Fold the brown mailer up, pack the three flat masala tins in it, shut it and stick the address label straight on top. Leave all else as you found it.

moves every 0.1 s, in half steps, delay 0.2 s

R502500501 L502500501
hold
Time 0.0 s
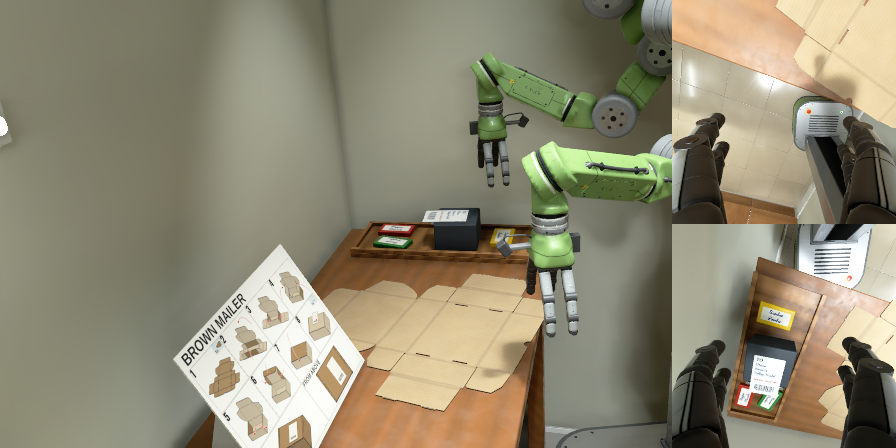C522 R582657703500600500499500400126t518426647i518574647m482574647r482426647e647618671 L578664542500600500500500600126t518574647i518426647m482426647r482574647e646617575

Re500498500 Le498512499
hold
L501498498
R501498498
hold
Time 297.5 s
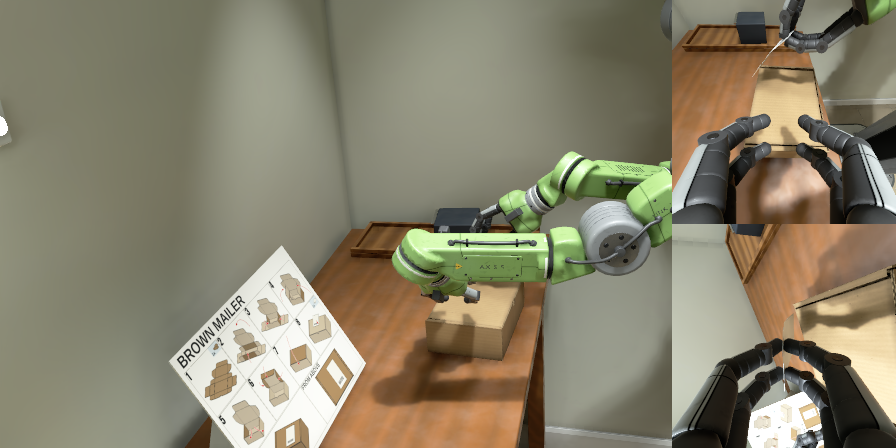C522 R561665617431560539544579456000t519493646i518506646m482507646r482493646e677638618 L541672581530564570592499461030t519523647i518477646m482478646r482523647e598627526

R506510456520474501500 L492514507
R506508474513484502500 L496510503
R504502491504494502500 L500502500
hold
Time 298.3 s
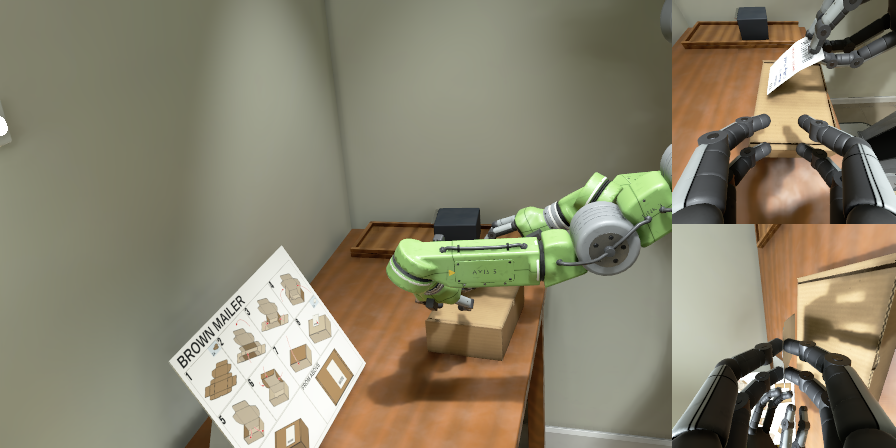C522 R562667608422553533549585479000t519493646i518506646m482507646r482493646e680638621 L539676582530564570592500461030t519523647i518477646m482478646r482523647e595627527

hold
hold
hold
R499506502 L505496507491486500500
R498516504 L505496516483472498500
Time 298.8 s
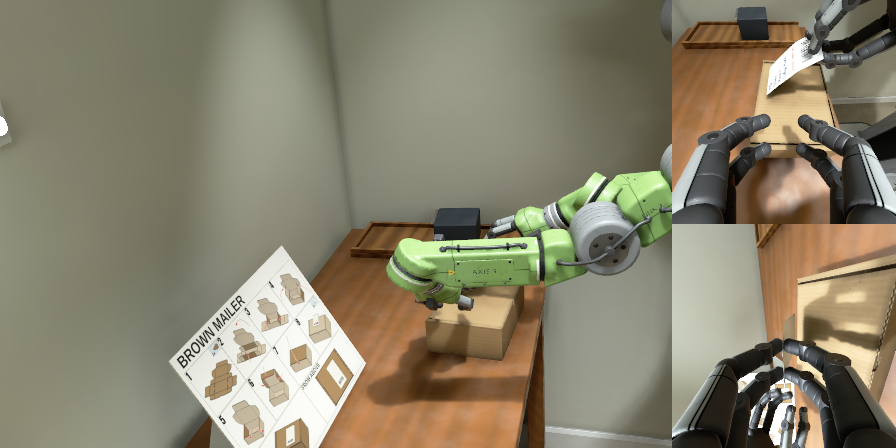C522 R562667608422553533549585479000t519493646i518506646m482507646r482493646e680638621 L538676582530564570592500461030t519523647i518477646m482478646r482523647e595627527

R498518504 L506498519481468497500
R500518504 L504498518479468496500
R498518504 L504496518479468496500
R499518502499500497500 L504496518481468497500
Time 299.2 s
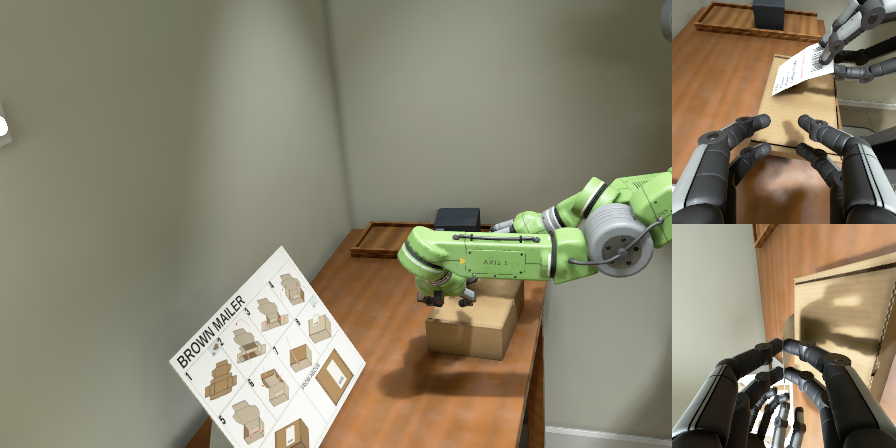C522 R561670608422553533549585479000t519493646i518506646m482507646r482493646e680639620 L539676585520571568597495476030t519523647i518477646m482478646r482523647e602628528

R505516498 L504498518481468497500
R513514496498500495500 L504498518479470496500
R516514495496500494500 L504496520479470496500e514504512
R513514496496500494500 L504498520481468497500e512504513
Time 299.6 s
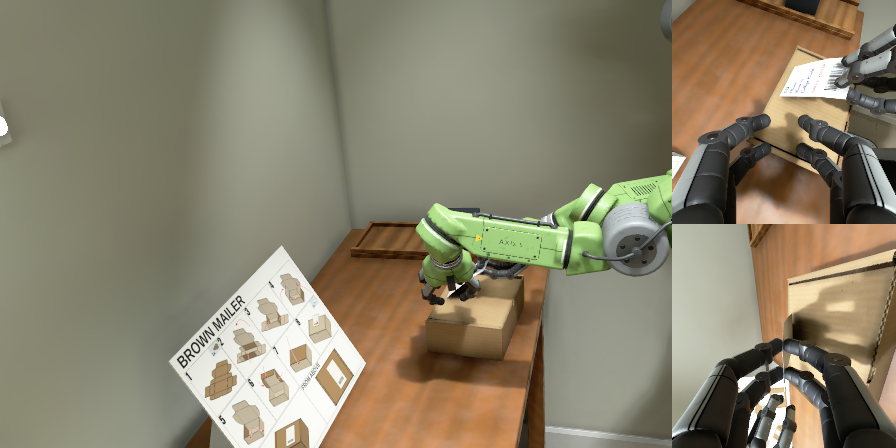C522 R562674609423554533550584479000t519493646i518506646m482507646r482493646e680639620 L539676589505581558599490505030t519523647i518477646m482478646r482523647e610629530

R512514495498500495500 L506498519481468497500e511498514
R510514494498500495500 L504498518479468496500e505494516
R509516496498500495500 L504498520479468496500
R511516496498500495500 L504498520480470499500
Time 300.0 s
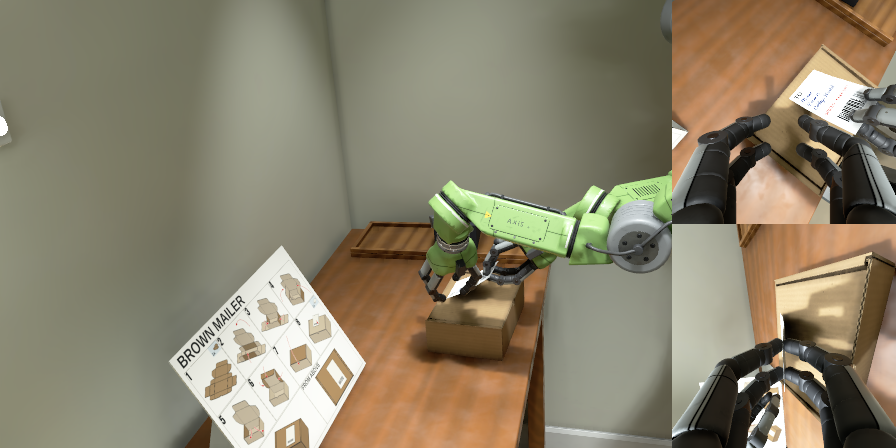C522 R564677608425558532554581477000t519493646i518506646m482507646r482493646e680639621 L539676593496588547596490527030t519523647i518477646m482478646r482523647e612629532

R509516496496500494500 L504498520480470499500
R508514497 L504498520479468496500
R507512499497500496500 L504496520479468496500
R505512498 L503496517481470497500
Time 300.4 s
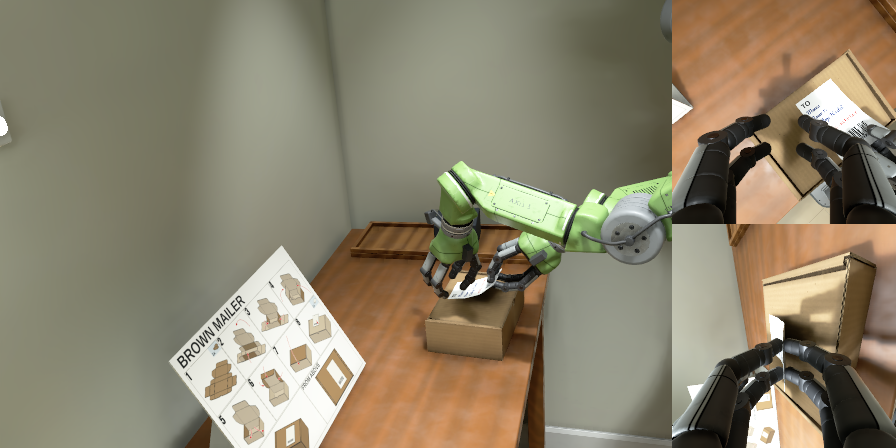C522 R566681607428562531557578476000t519493646i518506646m482507646r482493646e680639621 L539676596489595530586494550030t519523647i518477646m482478646r482523647e611628537

R504506497499500497500 L502498510489482499500
hold
hold
hold
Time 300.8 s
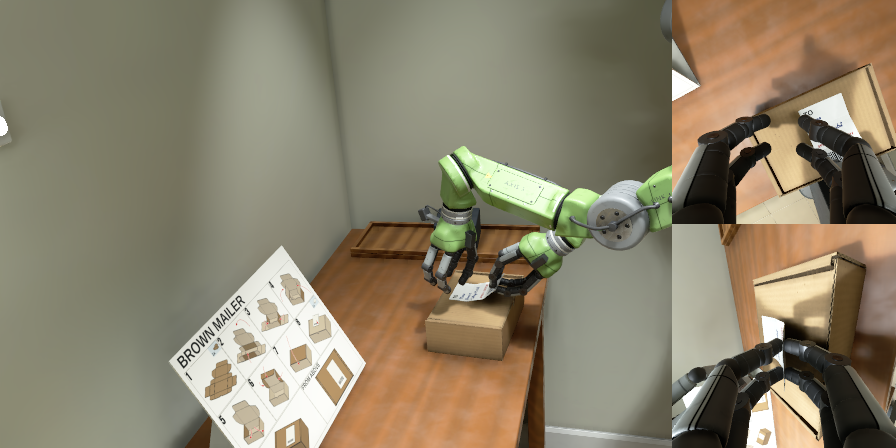C522 R567684607429564530559577475000t519493646i518506646m482507646r482493646e680639621 L539676600486598515574500567030t519523647i518477646m482478646r482523647e608624543

L503498499
hold
R501498498
hold
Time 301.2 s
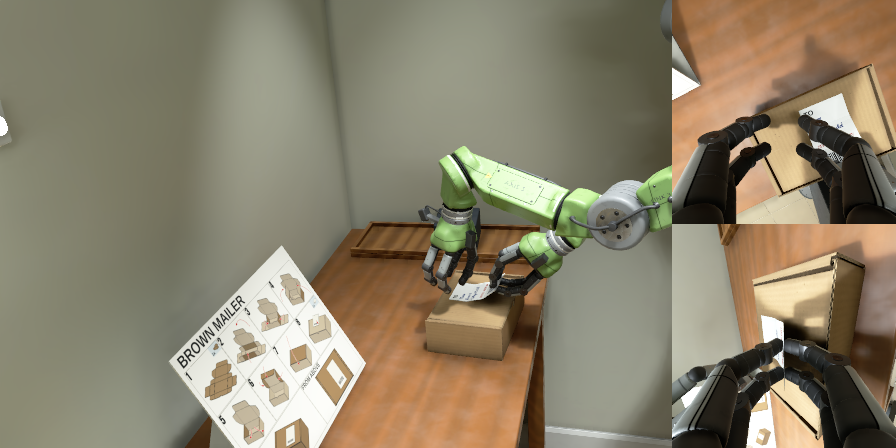C522 R567684607430564530559577475000t519493646i518506646m482507646r482493646e680639621 L540676600486598515574500567030t519523647i518477646m482478646r482523647e608624543

hold
L513508511495490493500
L522518522488478487500
L526520529487474485500
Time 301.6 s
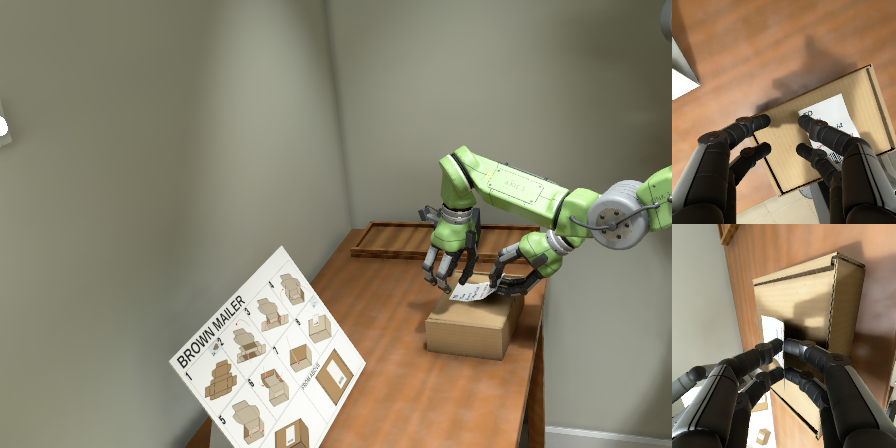C522 R567684607430564530559577475000t519493646i518506646m482507646r482493646e680639621 L540676600486598515574500567030t519523647i518477646m482478646r482523647e608624543

L526522529487476485500
L527532522488478487500
L528542516490482488500
L519538507495490493500
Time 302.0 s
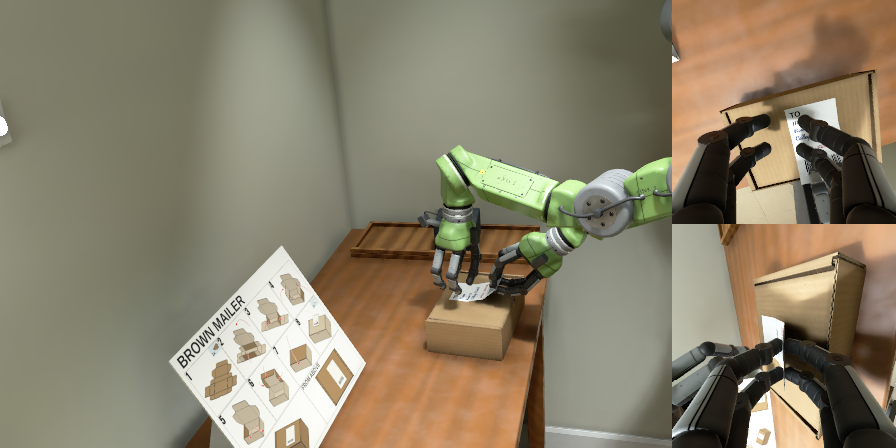C522 R567684606430564530559577475000t519493646i518506646m482507646r482493646e680639621 L545681606496600503560500580030t519523647i518477646m482478646r482523647e604620551

L506526501
L501520498
L502522496
Lr500503501
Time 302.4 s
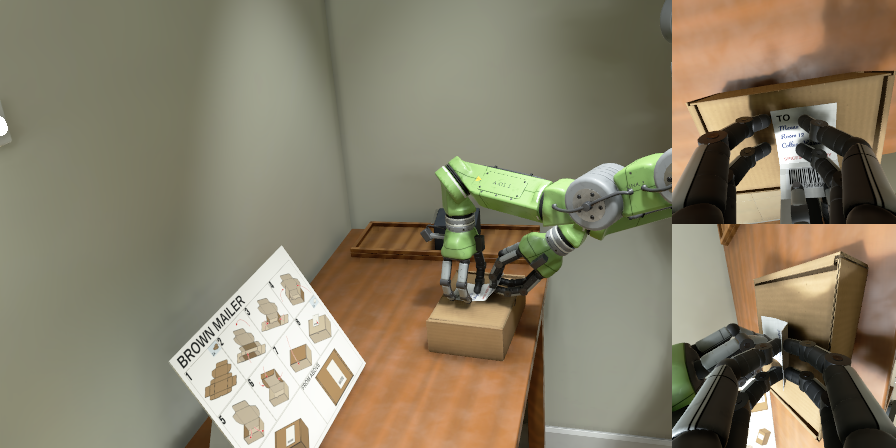C522 R567684607430564530559577475000t519493646i518507646m482507646r482493646e680639621 L548688608500600500555500584030t519523647i518477646m482478646r482522646e603620554

L503520495r500504502
Lr500504503
Lt500501500r500505503
Rt499500500i500499499m500499500r500500499 Li500501501
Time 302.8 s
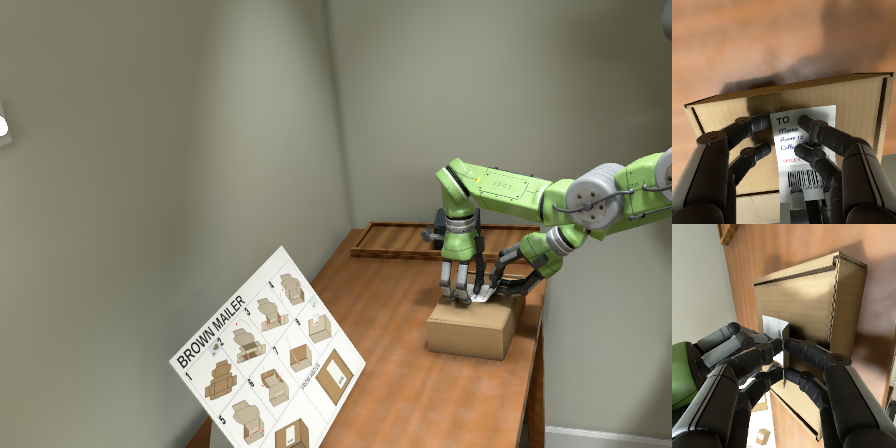C522 R567684606430564530559577475000t519494646i518508646m482507646r482493646e680639621 L548689608500600501555499584030t519522646i518477646m482477646r482520645e603620554

Rt499500500m500499500 Lt500502501r500506504
R501496498t500499500i500501500m500500499r500499500 Lr500507503
Rt501499500i500501500m500500499 Lt500499500i500503500m500503499r500500501
Rt501498500i500502500m500501499r500498501 Lt500494499i500508498m500509498r500493499
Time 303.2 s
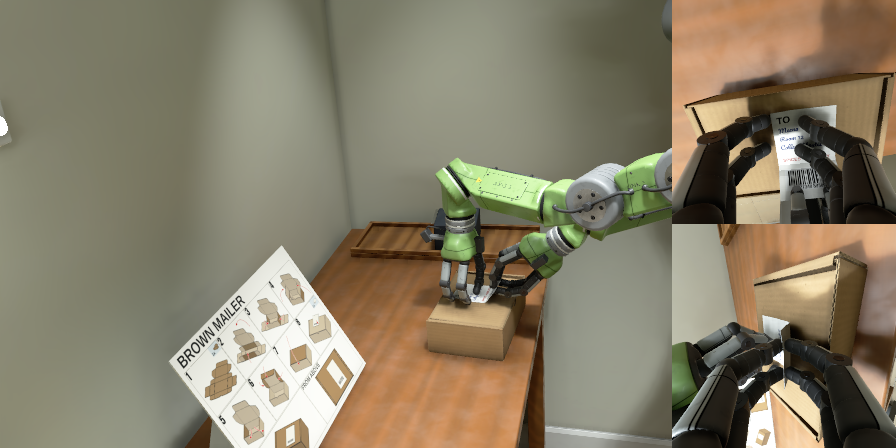C522 R567684606430564530559577475000t518493646i518508646m482508647r482493646e680639621 L548689608500600501555500584030t519523646i518477646m482477646r482521645e603620554

Rt500497500i500502500m500501499r500497500 Lt500493498i500509497m500510497r500492498
Rt500494500i500505500m500504499r500493500 Lt500495499i500507499m500506499r500494499
Rt500494500i500506500m500506499r500493500 Lt500498500i500503500m500499500r500499500
Rt500495500m500506499 Lt500500501i500501500m500496501r500503501
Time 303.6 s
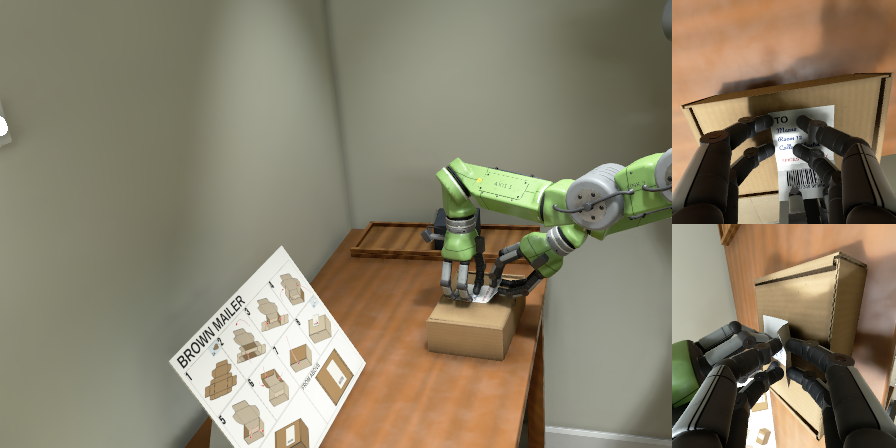C522 R567684606429564530559577475004t519490646i518511646m482512647r482491646e680639621 L548689608500600501555499584023t518520645i518481645m482485644r482515644e603620554

Rm500505499 Lt500501501i500500501m500495502r500505502
Rm500503500 L502518492i500499501r500505502
Rr500499500 Lt500501501i500498501m500497501r500506502
R501500498 Lt500501501m500497501
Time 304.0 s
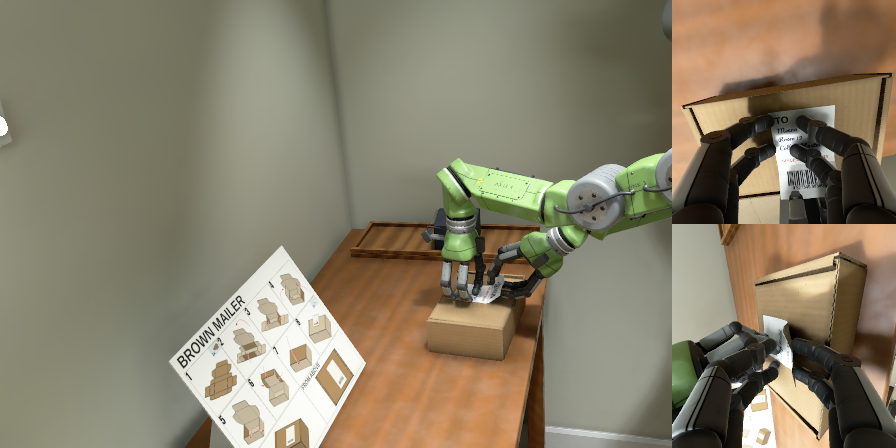C522 R567684606429564530559577475016t519484646i518516647m482519646r482485646e680639621 L548689608499600501555499584023t518520645i518482645m482482645r482515644e603620553

R513496493m500499500 Li500497501r500506502
R527494487 Lt500502501
R543490481m500497500 Lr500506502
R548492479m500497500 Li500496501m500497501
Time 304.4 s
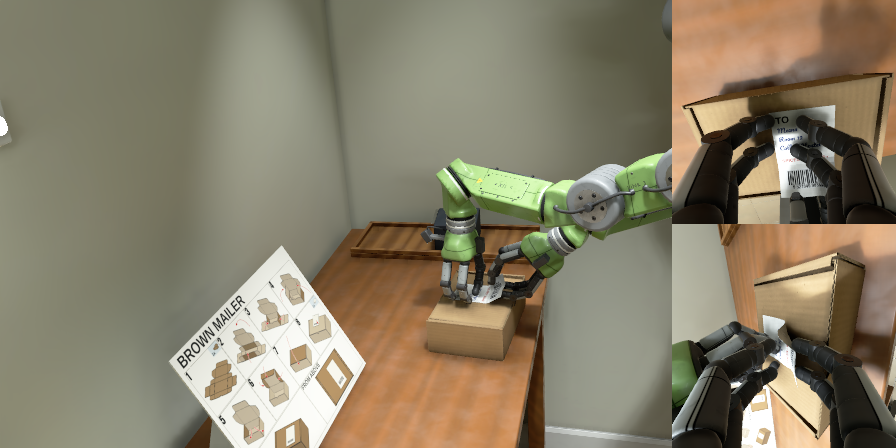C522 R569683605429564530559577475016t519484646i518517647m482520646r482484646e682638622 L548689608500600501555499584023t518520645i518482645m482481646r482516645e603620553

R530496488
R509498496m500498500
hold
hold
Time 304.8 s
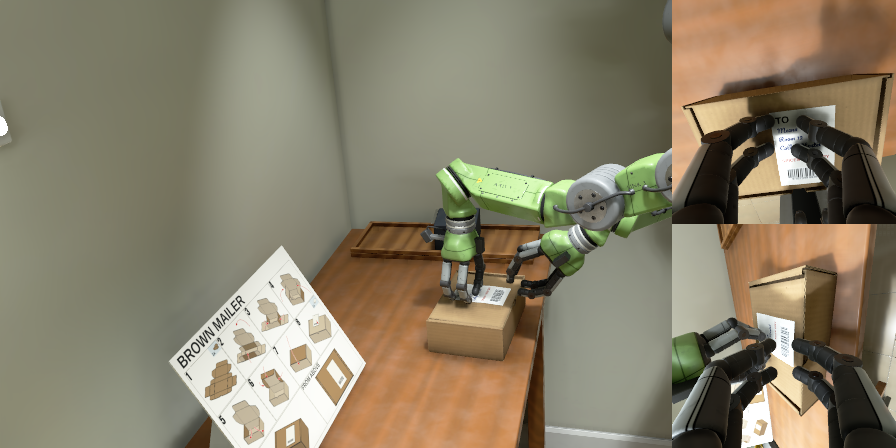C522 R577682602429564530559577475016t519484646i518517647m482517646r482484646e685637626 L548689608499600501555499584023t518520645i518482645m482481646r482516645e603620553

hold
hold
R497502501
R496502500
hold
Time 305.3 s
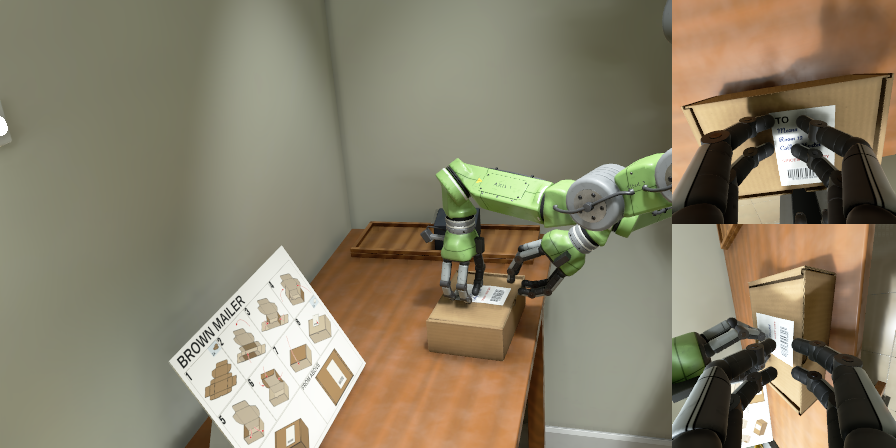C522 R577682602429564530559577475016t519484646i518517647m482516646r482484646e685637626 L548689608500600501555499584023t518520645i518482645m482481646r482516645e603620553

hold
hold
R515494523 L504506493
R530486551 L504494493
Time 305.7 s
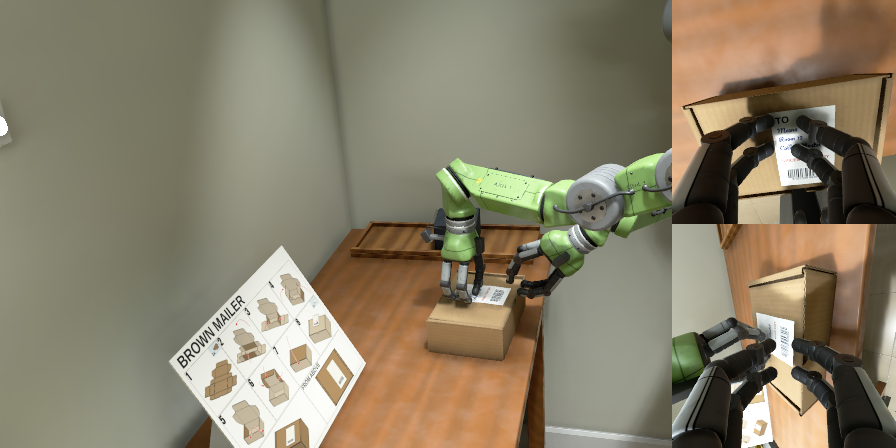C522 R576682602429564530559577475016t519484646i518517647m482516646r482484646e684637626 L548689608500600501555499584023t518520645i518482645m482481646r482516645e603620553

R536478567 L504484493
R539474573 L504476500t500501501i500498501m500498500r500502501
R542472581 L514482521m500498500r500502500
R542474586 L521496538
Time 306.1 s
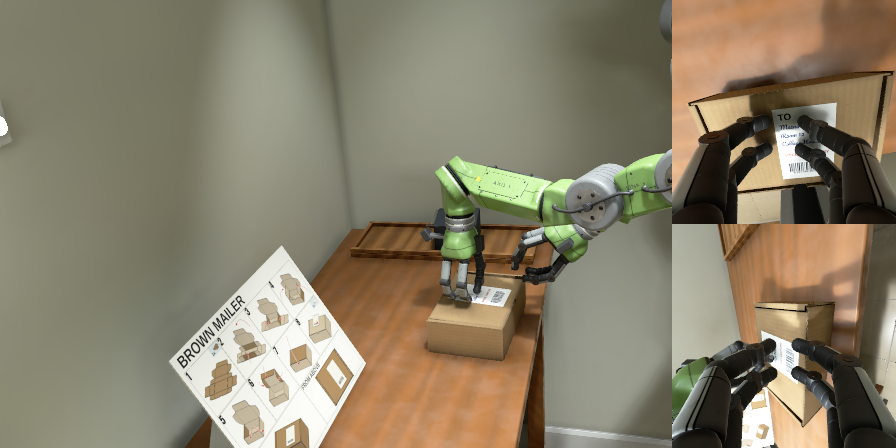C522 R583678616430565530559576474016t519484646i518517647m482516646r482484646e698633628 L548686608500600500555500584028t519522646i518478646m482479647r482521647e603619553

R537476586 L515508528
R532476583 L505516507
R528476583e514492384 L501518498e500502500
R523478579 L502516496
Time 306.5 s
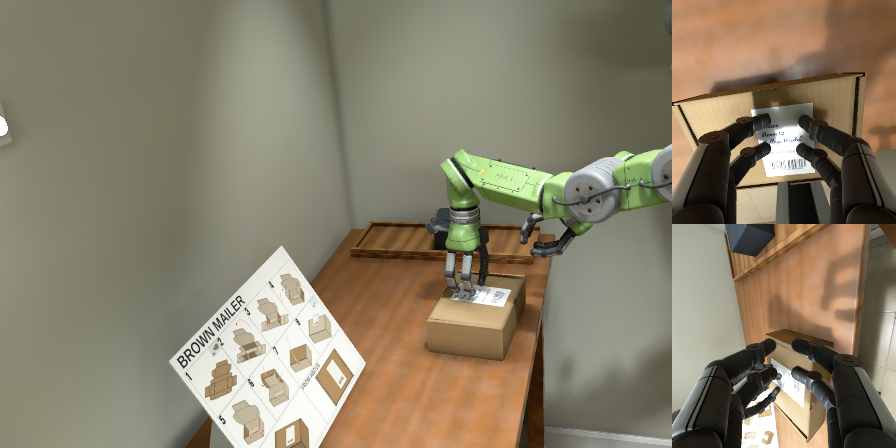C522 R591673633430565529559576474016t519484646i518517647m482516646r482484646e710627618 L552687613500600499555500584030t519523647i518477647m482477647r482523646e603618556

R514486547 L513510491
R505494516 L527510487499500497500
L533510483497500496500
L535510484496500496500t499501500i500498501
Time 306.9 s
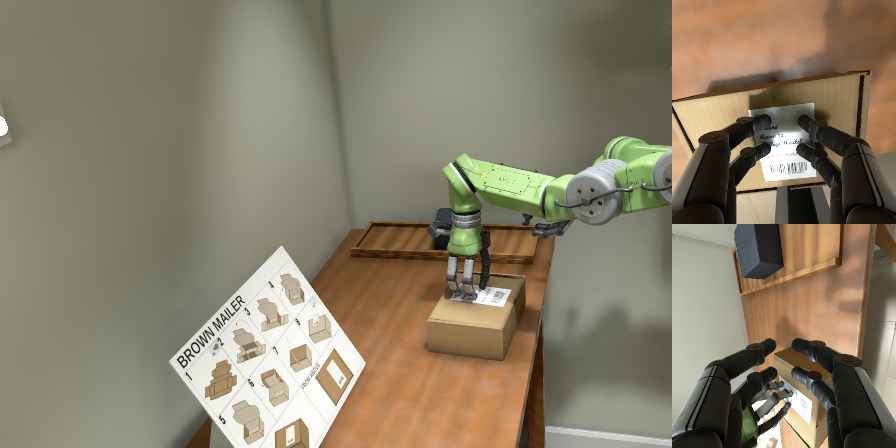C522 R594669646429564530559577475016t519484646i518517647m482516646r482484646e709626597 L553689612500600500555500584028t519522647i518478646m482477647r482523646e605619555

L536510482t499502500
L537510480498500495500
L535510479496500494500
L533512483i500497501
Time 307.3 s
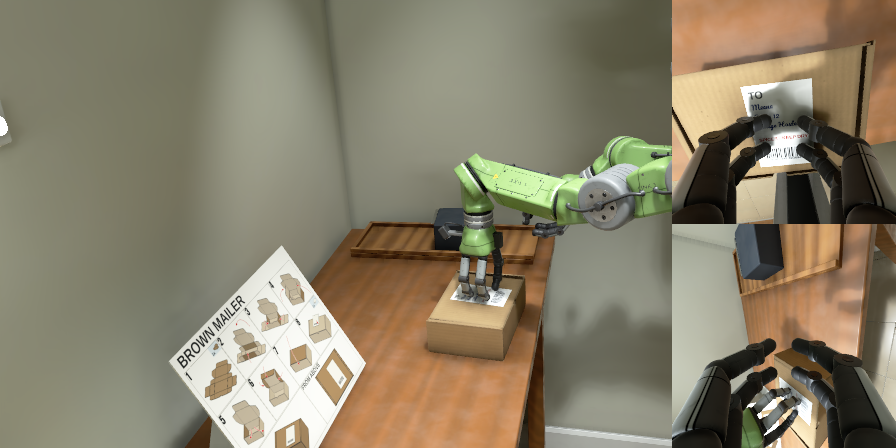C522 R594669646429564530559577475016t519484646i518517647m482516646r482484646e709626597 L560689610501600499555500584028t518522646i518478646m482477647r482523646e609621552

L521512488
L511516492t500502501i500497502
L506518492i500497502
R500500500 L506520492i500497502
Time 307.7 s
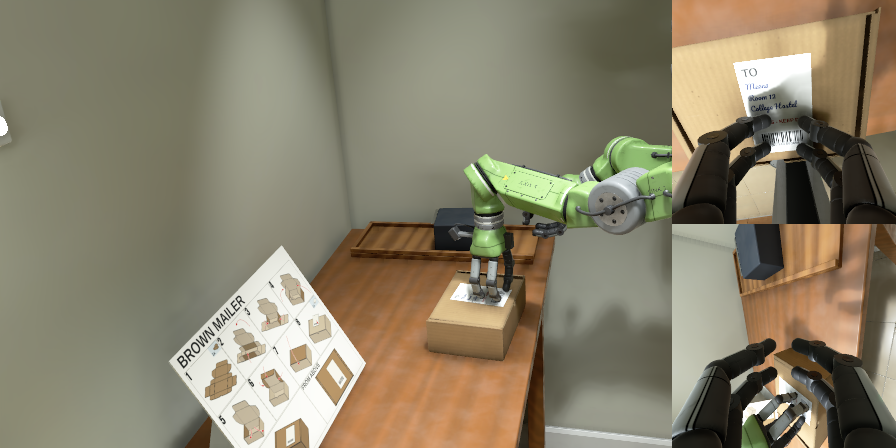C522 R594669646429564530559577475016t519484646i518517647m482516646r482484646e709626597 L564689608502600499555500584029t518522646i518478646m482477647r482523646e611621550

hold
Li500496502
hold
Lt500503501i500496503
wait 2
L512516490493496487500i500495503
L518514487488492480500t501503502
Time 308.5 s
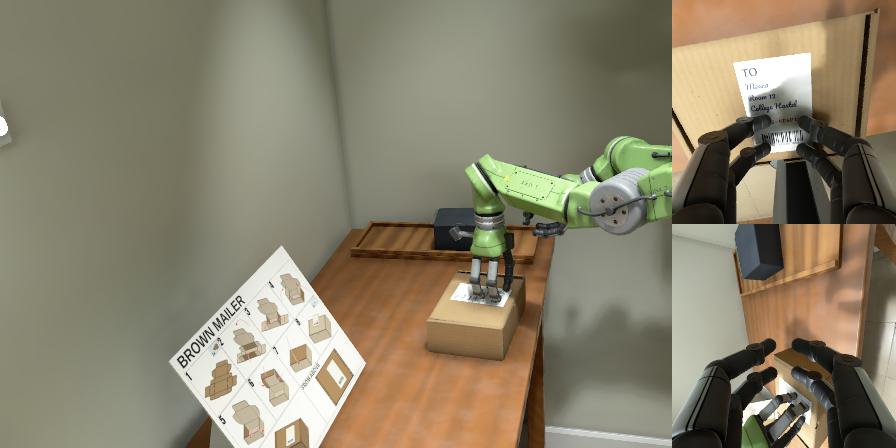C522 R595669646429564530559577475016t519484646i518517647m482516646r482484646e709626597 L564689608501600499555500584029t518523646i518478646m482477647r482523646e612622550

L521514484489492481500
L525516481494494486500i500494503
L526518479495494488500t499502501
L528518480494494490500i500494503
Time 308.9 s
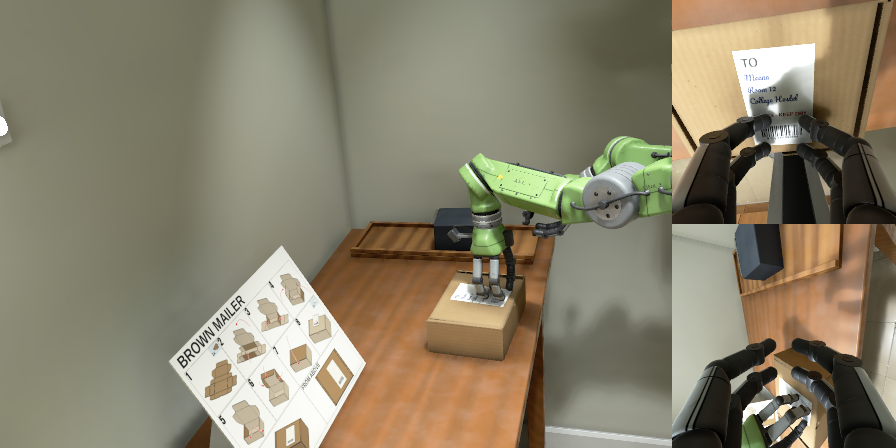C522 R594670646430564530559577475016t519484646i518517647m482516646r482484646e709626597 L566688607510599495551500586030t519523647i518478647m482477647r482523646e610619551

L528520480494494490500
L525520481494494490500t499501500i500493502
L519520485494496490500
hold
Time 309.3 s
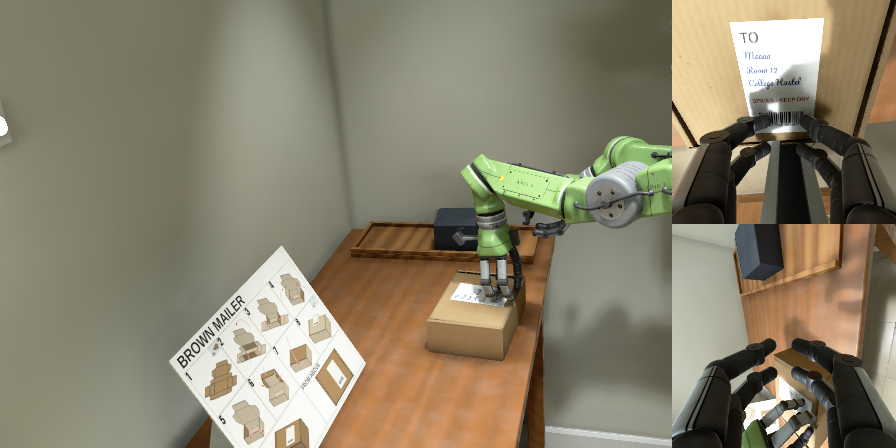C522 R595669646429564530559577475016t519484646i518517647m482516646r482484646e709626597 L570688605513599493547500588030t519524647i518478647m482477647r482523646e611619551

hold
Li500493503
hold
Li500493503
L504512491497500496500t499500500
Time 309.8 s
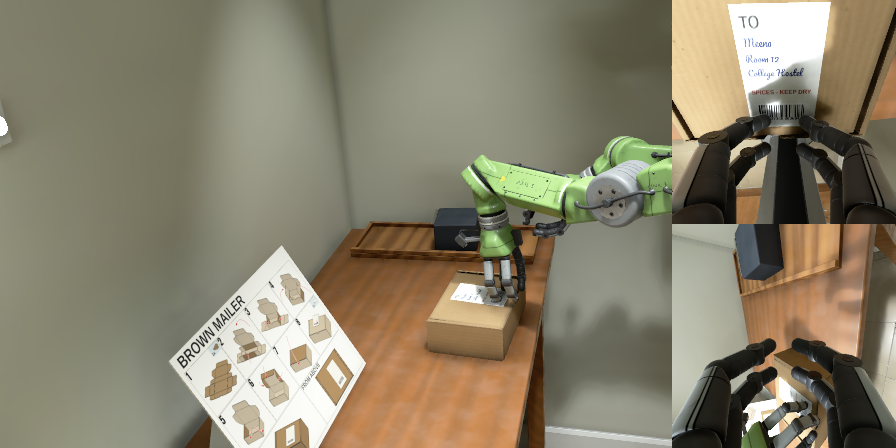C522 R595669646429564530559577475016t519484646i518517647m482516646r482484646e709626597 L571688604515599492546500589031t518524647i518477646m482477647r482523646e611618551

L499480488500502500500
L488446483504504504500i500492503
L467440472512510513500t501499500i500500499
L453460456513518518500i500505498
L447474449515520519500
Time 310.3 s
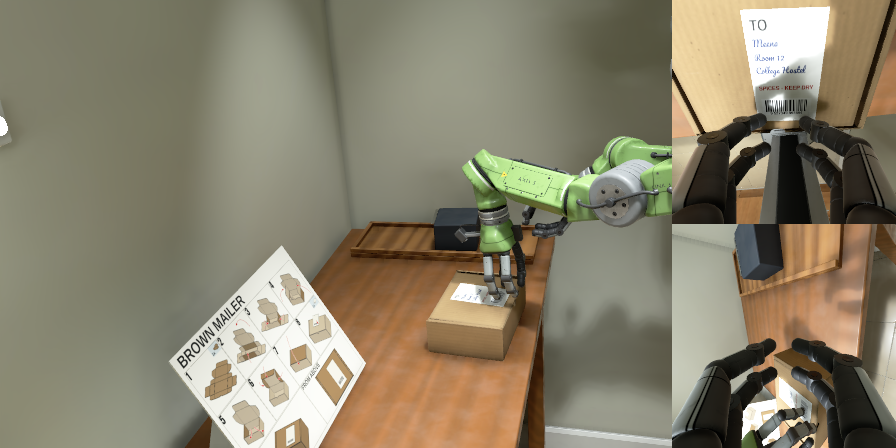C522 R594670646430564530559577475016t519484646i518517647m482516646r482484646e709626597 L569681602511599495548499588037t517524647i518471649m482477647r482523646e613617546

L445478448517520520500i500504499
L444478447516520521500
L443478449514522521500
L445480450514522521500
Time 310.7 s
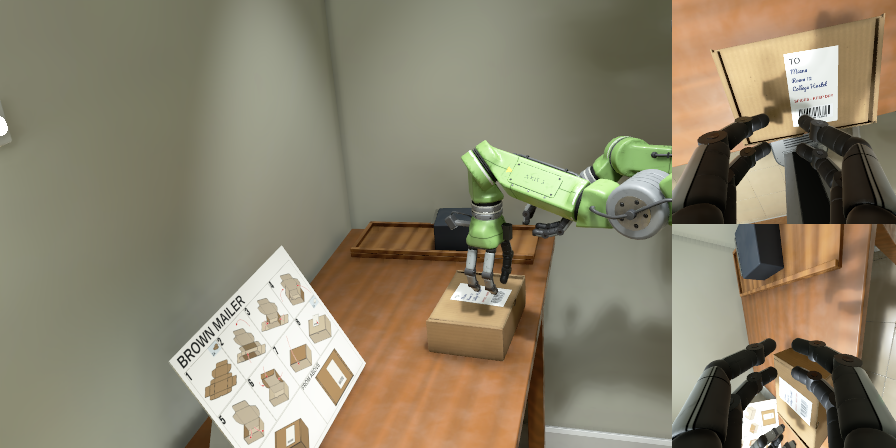C522 R594669646429564530559577475016t519484646i518517647m482516646r482484646e709626597 L558676593499600505559497580031t519523647i518476647m482477647r482523646e616620539

L445480450516520521500
L445480448517520520500
L448480452515520519500
L470486471509512513500
